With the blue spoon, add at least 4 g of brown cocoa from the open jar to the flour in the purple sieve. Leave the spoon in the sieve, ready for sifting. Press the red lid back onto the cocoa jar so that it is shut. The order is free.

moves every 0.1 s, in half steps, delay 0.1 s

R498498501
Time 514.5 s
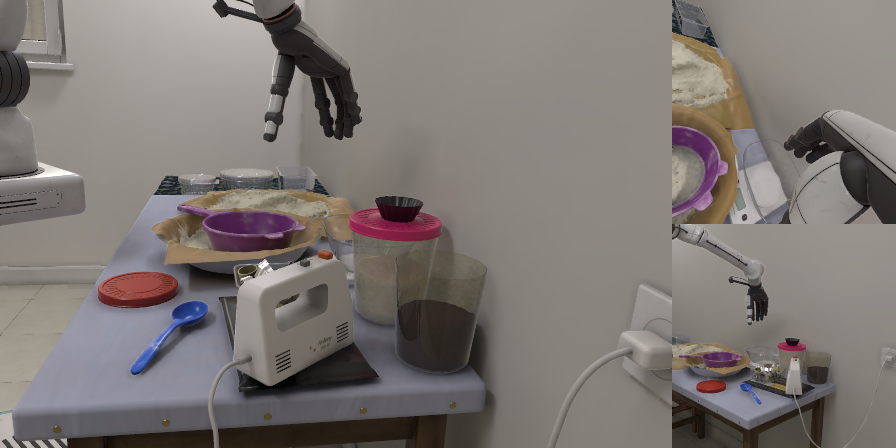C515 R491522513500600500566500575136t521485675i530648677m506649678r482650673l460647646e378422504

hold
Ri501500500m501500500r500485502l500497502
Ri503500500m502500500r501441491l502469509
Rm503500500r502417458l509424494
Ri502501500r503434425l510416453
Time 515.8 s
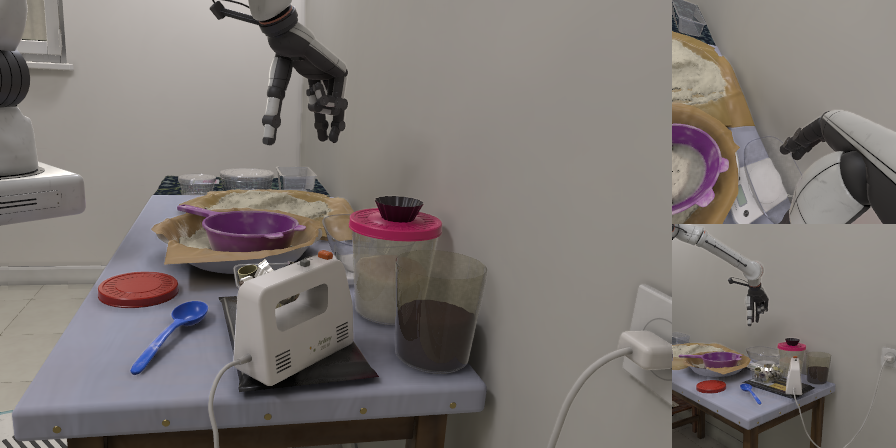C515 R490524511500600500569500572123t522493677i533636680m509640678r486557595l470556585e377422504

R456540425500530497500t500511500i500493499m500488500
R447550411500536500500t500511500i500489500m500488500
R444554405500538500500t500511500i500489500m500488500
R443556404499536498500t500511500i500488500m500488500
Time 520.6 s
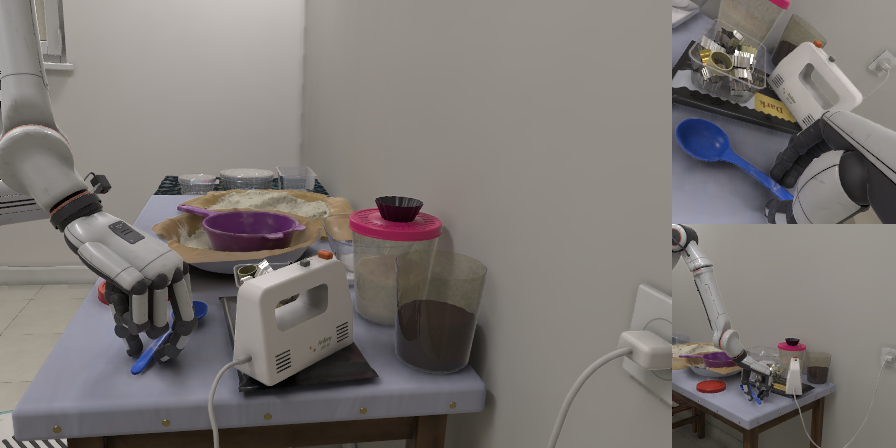C515 R445591429503600499598497481023t521542677i534586678m509587678r486557594l470556585e381436467

Ri500494500m500495500
Rt500506500i500494500m500495500
Rt500501500i500497500m500495500
Rt501505498i499498499m500499499r500500499
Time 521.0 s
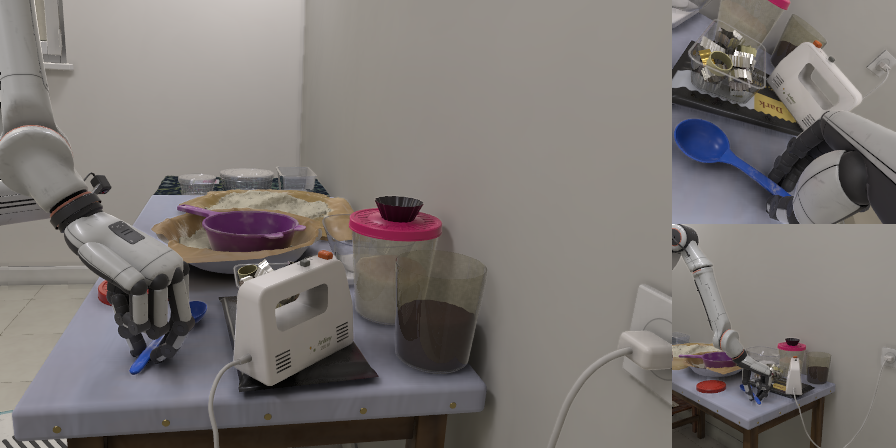C515 R446591429503600499598497481013t521547678i534580679m509581679r486557594l470556585e381436467

Rt501511497i499496498m500497498r500501496l500500497
Rt502517495i498494497m500495497r500500496l501500496
Rr500500496l501501496
Rt501516495i499493498m499493497r500500496l501501496
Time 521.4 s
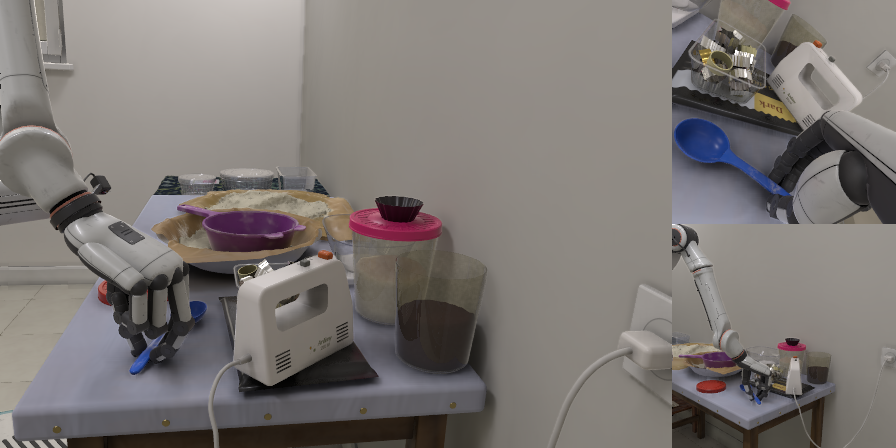C515 R446591429503600499598497481011t521548677i533580678m509581678r486557590l470556581e381436467

Ri499492498r500500496
R500496503r500501496l500501497
R498490501r500501496l500501497
R500478500
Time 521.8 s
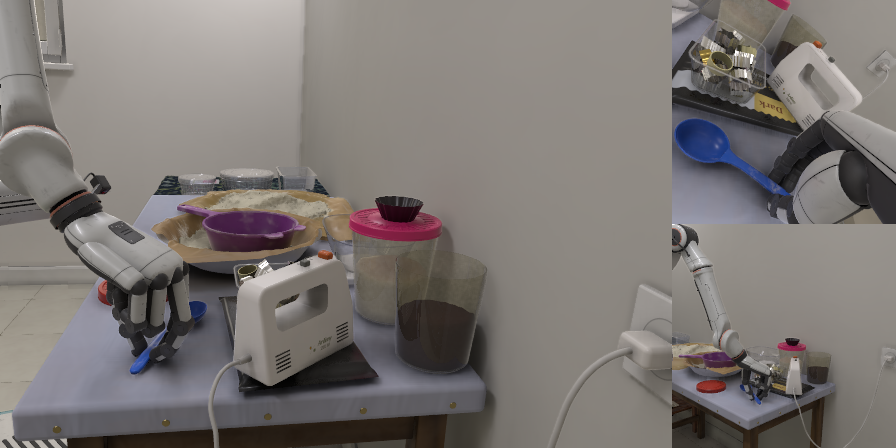C515 R446590429503600499598497481011t521549676i534580678m509581678r486558585l470557577e380436467

R503462500r500501496l500501497
R506440500
R507422499
R510406494r499502498l500501499
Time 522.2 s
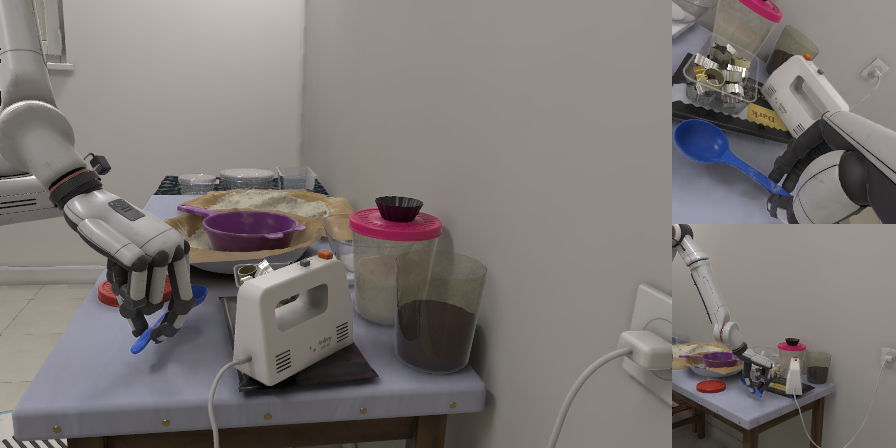C515 R446581428504600499598496481011t521549676i534580678m509581678r486558581l469558573e377432472

R515398493
R523396490
R534404487498498501500
R553418478494496502500
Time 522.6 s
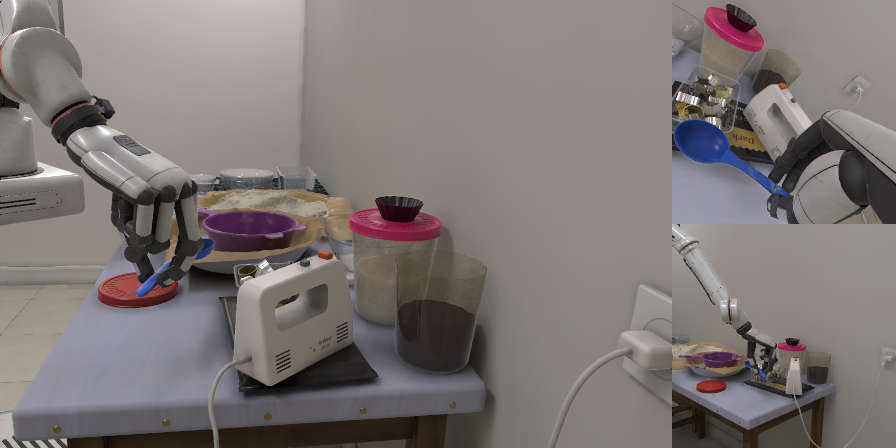C515 R450560426504600499598496481011t521549676i534580678m509581678r486560580l469559573e369424483

R572430470490496501500
R589444462487494501500
R599452459486494499500
R606454458486494499500
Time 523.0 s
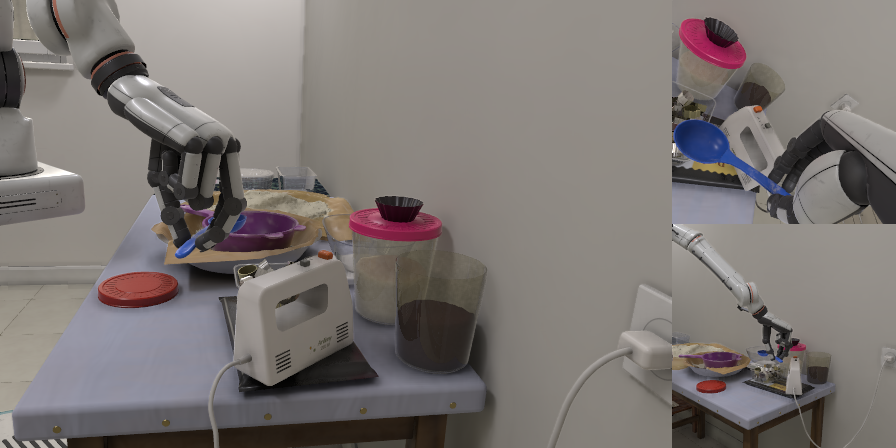C515 R467546419503600491599496485011t521549676i534580678m509581678r486560580l469559573e370423485

R606456458483494499500
R605458462482494497500
R606460469480492496500
R603464482478492496500
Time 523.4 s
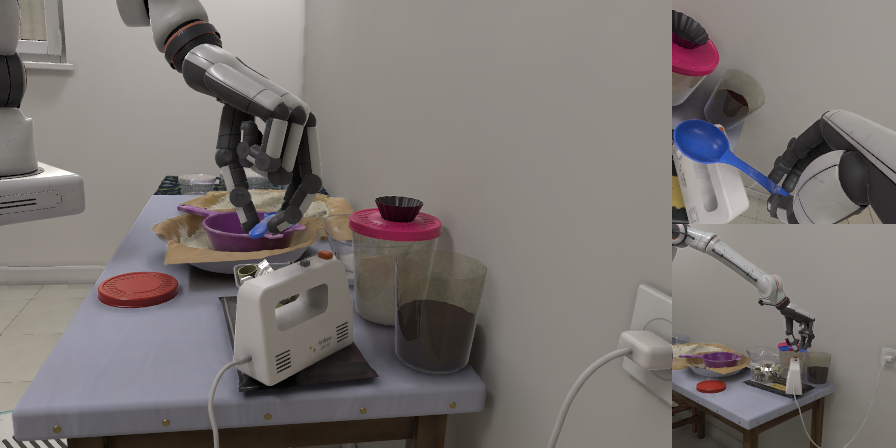C515 R490537409503598480599495490011t521549676i534580678m509581678r486560580l469559573e381429480

R601472494473492497500
R600478506470490497500
R600482514468488496500
R599486520468488496500
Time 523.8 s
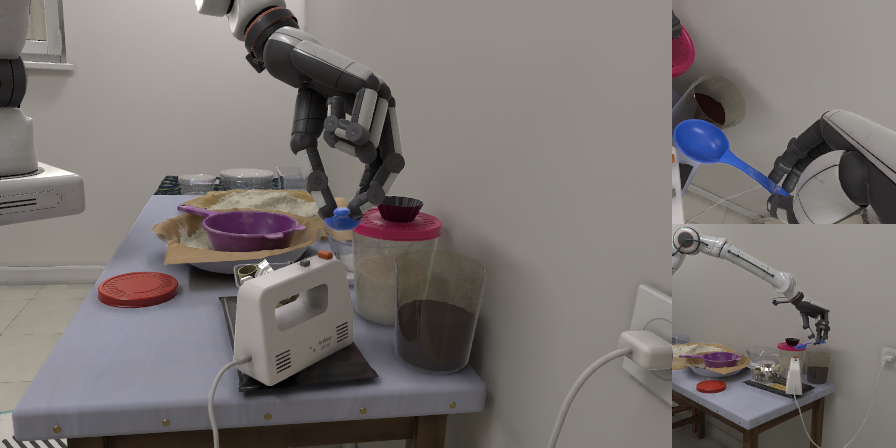C515 R512531407505593462600493498011t521549676i534580678m509581678r486560580l469559573e392436480

R598486521468490496500
R599488520468490496500
R596486519468488496500
R585490516472490498500
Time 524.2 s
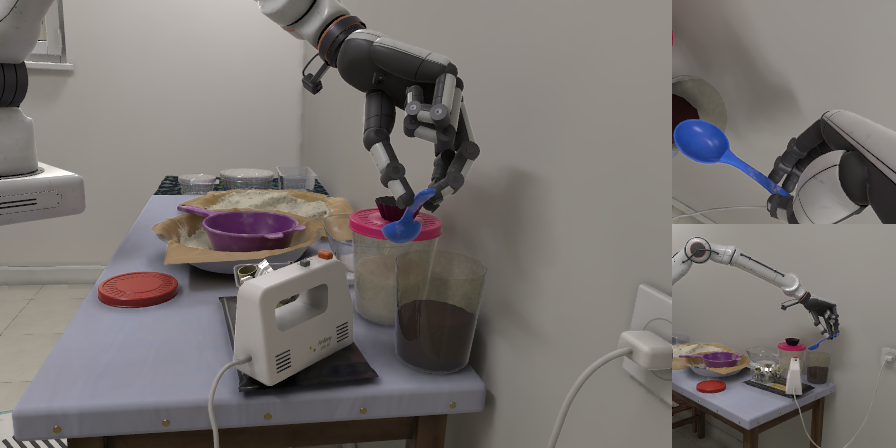C515 R534527409509582443600493507011t521549676i534580678m509581678r486560580l469559573e403444482

R573490514475492498500
R550494509482494497500
R529494506487494498500
R513496502
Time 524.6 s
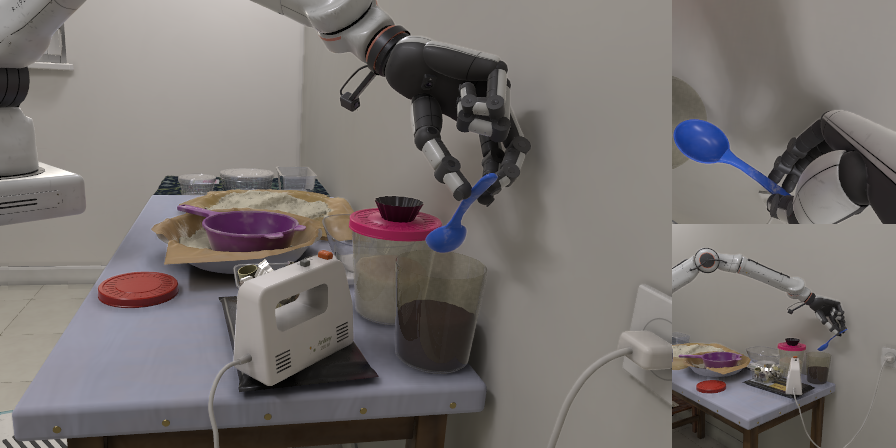C515 R548525411513572431599494512011t521549676i534580678m509581678r486560580l469559573e413453484

hold
hold
hold
R497498500499500498500
